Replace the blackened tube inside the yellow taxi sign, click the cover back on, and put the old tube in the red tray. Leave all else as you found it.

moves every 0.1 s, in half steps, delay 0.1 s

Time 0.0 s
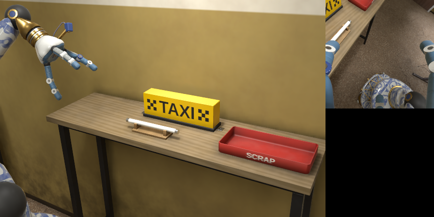C524 R431584510568566467452506413142t500418647i571541647m429541647e344603500

hold
R500494500
R500484500e500484500
R501468498e500468500
R501454498e503456499
R500450500e504454500
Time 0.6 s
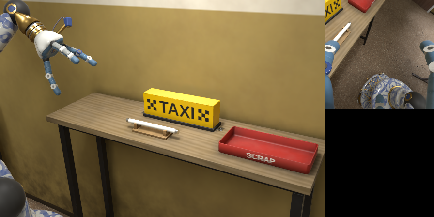C524 R431577510568566467452506413142t500418647i571541647m429541647e345597499

R500452500e503454499
R500458500e500458500
R500460500e500460500
R500460500e500460500
R501462498e498460499
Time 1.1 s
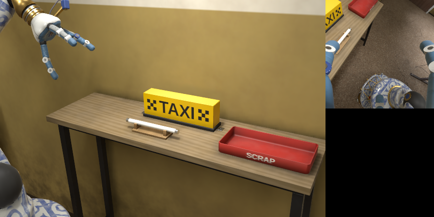C524 R431566510568566467452506413142t500418647i571541647m429541647e345586499

R501460498e498460499
R500466500e496464502
R500480500e493476503
hold
hold
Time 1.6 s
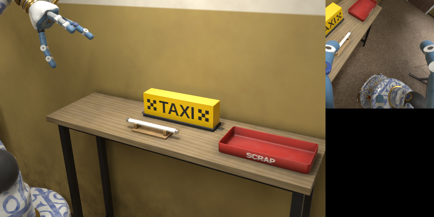C524 R431559509568566467451506413142t500418647i571541647m429541647e344578500

hold
hold
hold
B502498500
B509493500
B519486500
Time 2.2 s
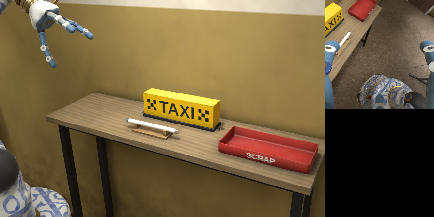C524 R432559509568566467452506413142t500418647i571541647m429541647e346578500

B529479500
B536473501
B542469501
B545467501
B546466500
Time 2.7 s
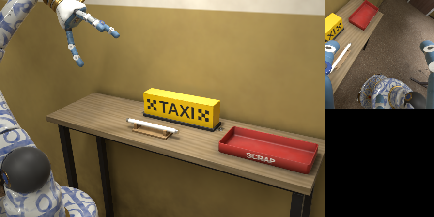C524 R457559510568566467452506413142t500418647i571541647m429541647e371578500

B543467500
B539470501
B533476501
B524483500
B513490500
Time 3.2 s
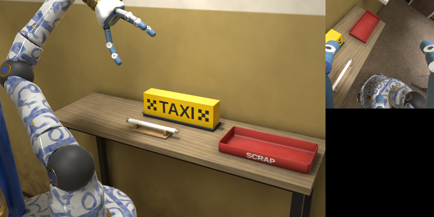C524 R481559510568566467452506413142t500418647i571541647m429541647e394578500

R496498500
hold
hold
hold
hold
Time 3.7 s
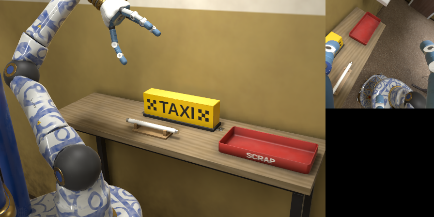C524 R482559510568566467452506413142t500418647i571541647m429541647e396578499

hold
R505508508505500503500t500505500i496498500m504498500
R510520515510498506500t500510500i491495500m509495500
R518536525515496509500t500504501i495497502m505497502
R523546532522494513500t500514503i482489504m518489504
R527554540526494518500t500501499i498499499m502499499
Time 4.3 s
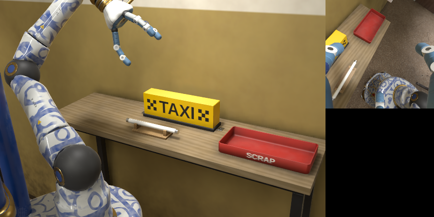C524 R485565514565572474453510412132t500425648i564537648m436537648e397577500

R529558541528492519500i502501498m498501498
R528562543529492517500t500497498i506503497m494503497
R528562543529492517500t500510502i488493501m512493501
R530560544529494517500t500501500i500500499m500500499
R530562544531494519500
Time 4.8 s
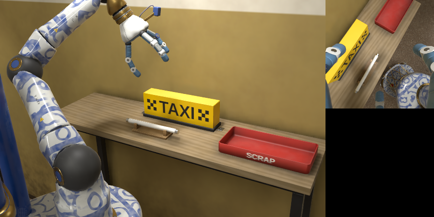C524 R492581526552586497455524414113t500433648i555532648m445532648e400574500

R530562544531492519500
R528562543529492517500e518486501
R530562544529492517500e521486503
R528560543530492516500e525484501
R528558538530494516500
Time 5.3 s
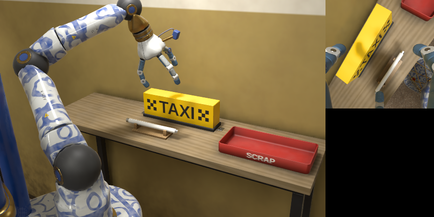C524 R499598539536591523455538419125t500429647i561535646m439535647e406570500

R524552533526494515500
R518538525519496511500
R511522516513498505500
R505510508
hold
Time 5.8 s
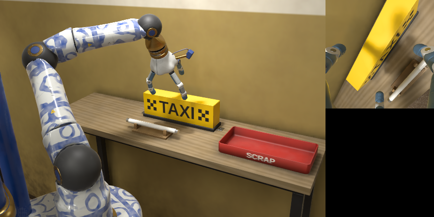C524 R503609546525588539453547425125t500429647i561535646m439535646e411567500

hold
hold
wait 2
R502500501
hold
hold
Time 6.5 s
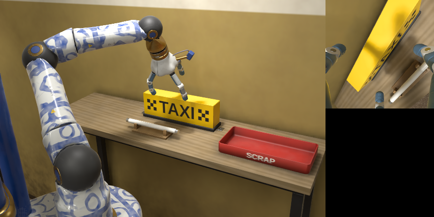C524 R504609547526588540453547425125t500429647i561535646m439535646e411567500

hold
R503502502495500504500
R505506508490500508500
R508510514481500512500
R510512518474500517500
R514516520472500520500
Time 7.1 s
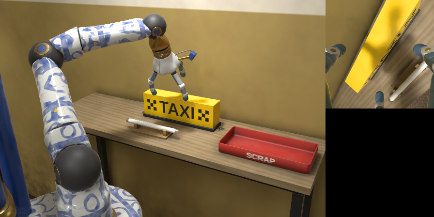C524 R505611548519593530450536421125t500429647i561535646m439535646e419568505

R514516520472500520500
R512518519472500520500
R510520518473500519500
R510526515480500514500
R509534512488500509500
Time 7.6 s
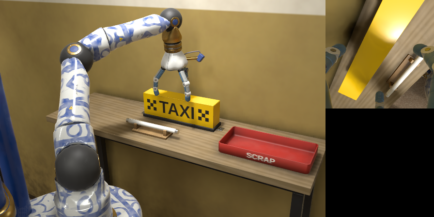C524 R507616553503600503446504416125t500429647i561535646m439535646e438573513

R507544509
R505550508
R502548504
R502540504
R501522503
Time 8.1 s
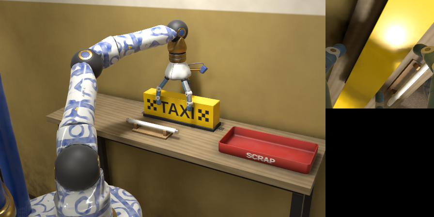C524 R508628555500600500446500416125t500429647i561535646m439535646e439579516

hold
hold
hold
R501500498t500516502i485492502m515492502
Rt500527503i481489502m519489502
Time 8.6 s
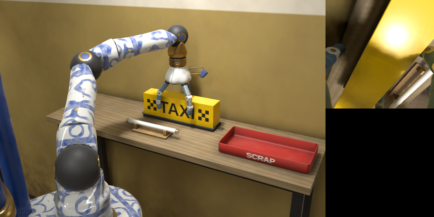C524 R509630555500600500446500416118t500433647i558533647m442533647e439579516

Rt500527502i481489501m519489501
Rt500522499i482490499m518490499
Rt500514497i484491499m516491499
Rt500518496i485490498m515490498
Rt500525494i485488497m515488497
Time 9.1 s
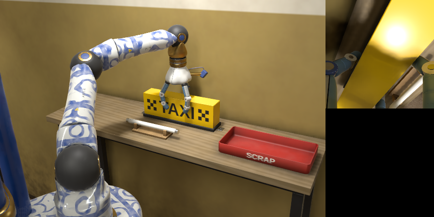C524 R509630555500600500446500416070t500456649i536523648m464523648e439579516

Rt500530492i485485496m515485496
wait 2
R498492499i487484496m513484496
R498486499
R498480499
R499476497
R501482498
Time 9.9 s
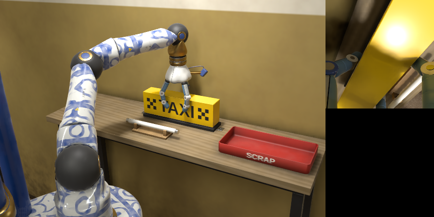C524 R508627555500600500446500416069t500458649i535524648m465524648e439578515

R500478500
R500462500
R500450500
R500452500
R500462500
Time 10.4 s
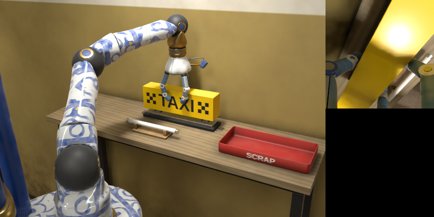C524 R509618555500600500446500416060t500458649i527524647m473524647e442575513

R501478498
hold
R500498500
hold
R497498501
R485498502
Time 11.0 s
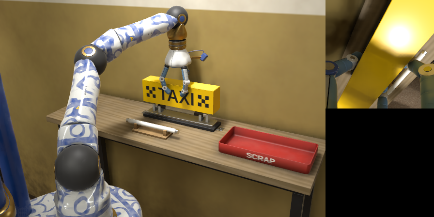C524 R509615555500600500446500416060t500458649i527524647m473524647e443574513

R465498507500496500500
R441498513500494500500
R419498519500492500500
R406498521502490501500
R402498523502488501500
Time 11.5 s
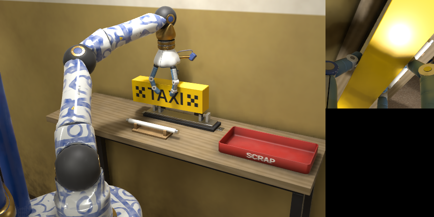C524 R494615558500600500451500413060t500458649i527524647m473524647e429573511

R400498524500488500500
R397498524500488500500e432506485
R397498524502488501500
R400498524502490501500
R401498522500490500500
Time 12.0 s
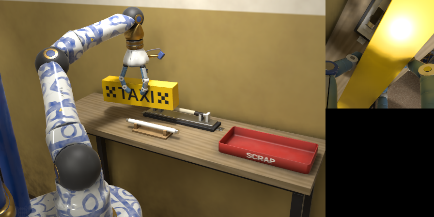C524 R467615564500600502460502408060t500458649i527524647m473524647e411574506

R400498524500488500500
R398498525502488501500
R400498524502490501500
R401500522502490501500
R405508522502488501500
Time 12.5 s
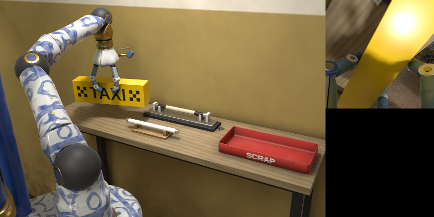C524 R439615571501600502470502405060t500458649i527524647m473524647e400576501

R432536515501492503500
R463564508501496503500
R486564503
R496546500
R501530498
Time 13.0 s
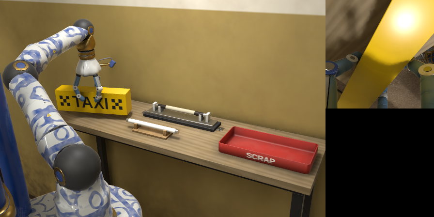C524 R426627573499600503475502403060t500458649i527524647m473524647e393581500

R502520501
R500510500
hold
hold
hold
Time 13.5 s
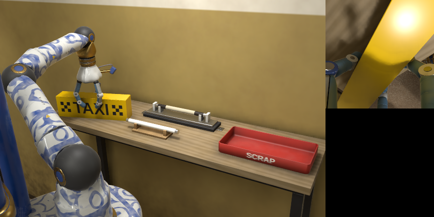C524 R426631573499600503474503403060t500458649i527524647m473524647e392582500

Rt500506499i496494499m504494499
Rt500501500i499500500m501500500
R500498500t500499500i501500500m499500500
Ri502501500m498501500
Rt500499500i503501500m497501500
Rt500498500i503501500m497501500
Rt500494499i511502500m489502500
R501494498t500491498i515502500m486502500
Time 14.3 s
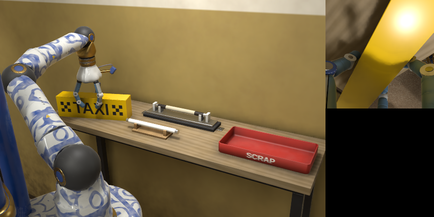C524 R426631573499600503474503403068t500454649i530526647m470526647e393582500

R501482498t500489498i517503500m483503500
R500468500t500490498i514504499m486504499
R502448501t500494499i509503499
R504436500t500498500
R509444496
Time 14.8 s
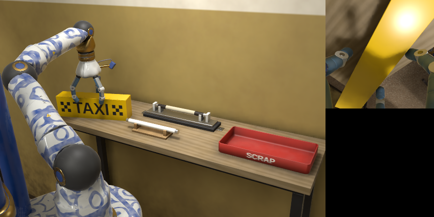C524 R427622574499600503474503403102t500440646i550530646m450530647e396578500

R511460497
R510478499m499500500
hold
hold
hold
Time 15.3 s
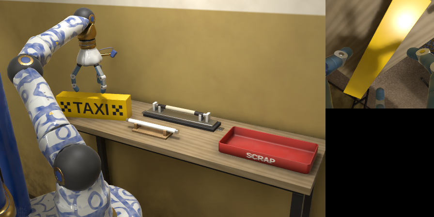C524 R429615573499600503474503403103t500440647i551530646m449530646e399576500

R501482498t500503500i497498500m503498500
R507466497501500498500t500509500i492495500m507495500
R534468490507504497500t500512500i489493500m511493500
R562480481512508496500i489493500m511494500
R584492473516512493500t500505500i490494500m511494500
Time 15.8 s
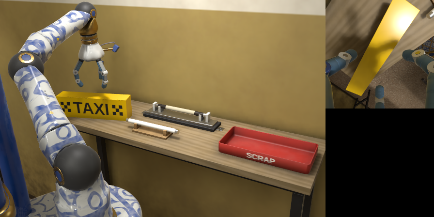C524 R436609571501600508472508404080t500451647i541524646m458524646e400573498

R595504470518514490500t500504500i490494500m510494500e485498486
R597510470519514488500t500508500i490494500m510494500e486504492
R596512472518514490500t500512500i496498500m504497500
R597512470518514490500t500512500i496498500m504497500
R596512472519514488500t500503499i495497499m505497499
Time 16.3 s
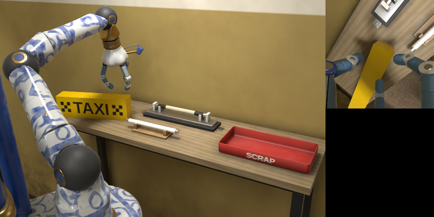C524 R461611565510597524461526411055t500464647i530518646m469517647e398571496

R596512472519514488500t500511496i482489494m519490494
R597512470518514490500t500501500i499500500m501500500
R597514470519514488500t500510498i492496497m508495497
R596516472519514488500t500498502i507504503m492504503e517502515
R595522473515510490500
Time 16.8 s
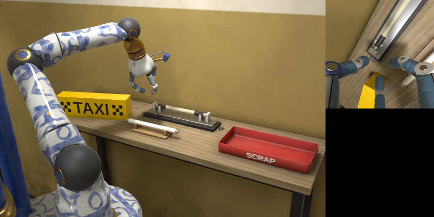C524 R487615558522590538454544423034t500473645i521512644m479512644e402570497

R592530476509506493500
R576538478i503502501
R558544486501502498500
R535548496
R521548501
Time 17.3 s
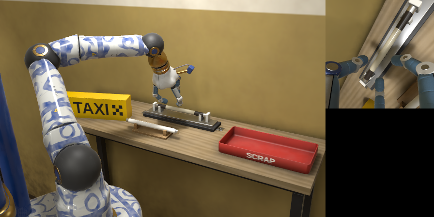C524 R506625554525588541453548426047t500469647i527516647m473516647e413569503

R510542503e504520516
R507534504e501518514
R502520504
hold
hold
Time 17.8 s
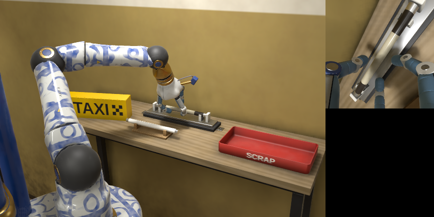C524 R507632555526588541453548426047t500469647i527516647m473516647e414572506

hold
R502506501t500503500i497498500m503499500
R505514503t500505500i496497500m505498500
R505518503t500505500i496497500m505497500
R503516502t500505500i495497500m505497500
R503508499t500505500i495498500m505497500
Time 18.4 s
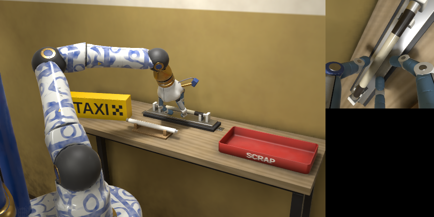C524 R508635555526588541453548426037t500474647i523513647m477513647e414573507

Rt500505500i495498500m505497500
Rt500500499i495497500m505497500
Ri495497500m505497500
Ri495497500m505497500
R500500500i495497500m505497500
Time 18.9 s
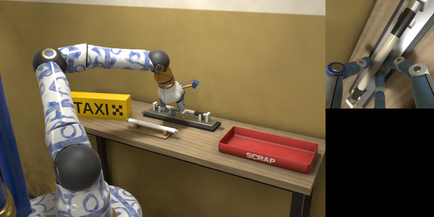C524 R508636555526588541453548426025t500475646i516509647m484509647e415573507

Rt500499501i495497500m505497500
Ri495497500m505497500
Ri495497499m505497499
Ri495497500m505497500
Ri495497500m505497500
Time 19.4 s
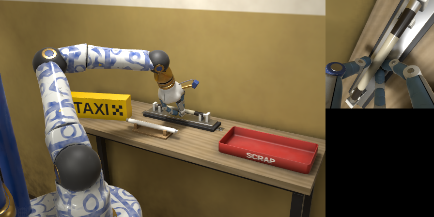C524 R508636555526588541453548426016t500474647i509505647m491505647e415573507

Rt500500499i495497499m505497499
Rt500506498i495497496m505496496
Rt500516494i484490487m517490487
Rt500525488i473484476m528484475
Rt500529484i468481469m532481468
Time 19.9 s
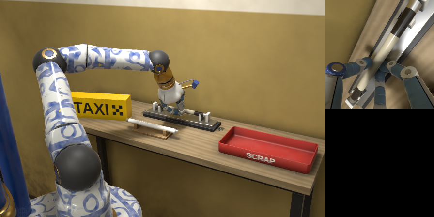C524 R508636555526588541453548426007t500478646i505504645m495504646e415573507

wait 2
R502492501
R502486504
R502482504
R502482504
R502476501
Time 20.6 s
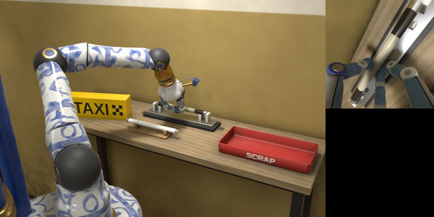C524 R509634556526588541453548426007t500478645i505504645m495504646e415572507

R500470500
R500468500
R500470500
R500482500
R500494500
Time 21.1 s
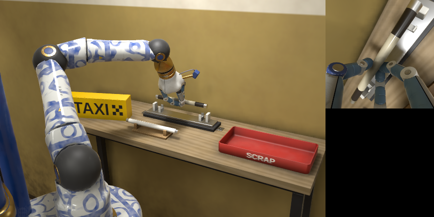C524 R509626556526588541453548426007t500478645i505504645m495504646e416570505

hold
hold
R512500488
R524500475
R542502457e528490503
